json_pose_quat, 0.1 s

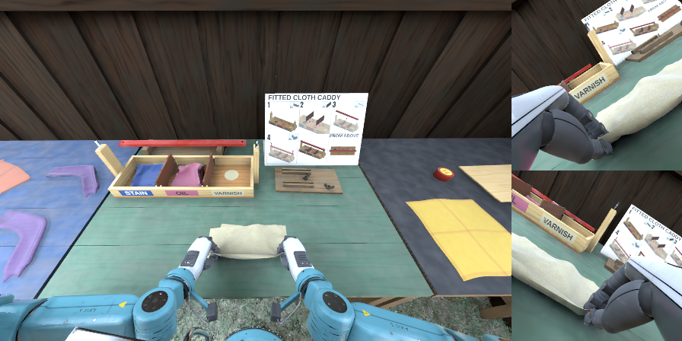R 360 -36 820, 30 25 -92, 93 12 34, 0, tips 12 41 125, 20 53 126, 4 56 124. L 334 158 819, 35 -16 -92, -93 -13 -34, 0, tips 15 -38 125, 22 -51 126, 4 -53 125. Base. Head 8 45. Camera 145 11 1373, 70 10 -71, 14 -99 0
{"right": {"position": [0.360, -0.036, 0.820], "rotation": [0.035, 0.631, 0.749, 0.198], "gripper": 0.000, "thumb": [0.012, 0.041, 0.125], "index": [0.020, 0.053, 0.126], "middle": [0.004, 0.056, 0.124]}, "left": {"position": [0.334, 0.158, 0.819], "rotation": [0.060, -0.726, 0.658, -0.190], "gripper": 0.000, "thumb": [0.015, -0.038, 0.125], "index": [0.022, -0.051, 0.126], "middle": [0.004, -0.053, 0.125]}, "base": [0.000, 0.000, 0.000], "head": [0.137, 0.789]}

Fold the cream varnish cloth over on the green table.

{"right": {"rotation": [0.035, 0.631, 0.749, 0.197], "thumb": [0.016, 0.049, 0.122], "index": [0.020, 0.046, 0.123], "middle": [0.004, 0.057, 0.124]}, "left": {"position": [0.334, 0.158, 0.818], "rotation": [0.059, -0.727, 0.658, -0.188], "thumb": [0.016, -0.049, 0.121], "index": [0.021, -0.047, 0.124], "middle": [0.004, -0.053, 0.124]}, "head": [0.135, 0.789]}
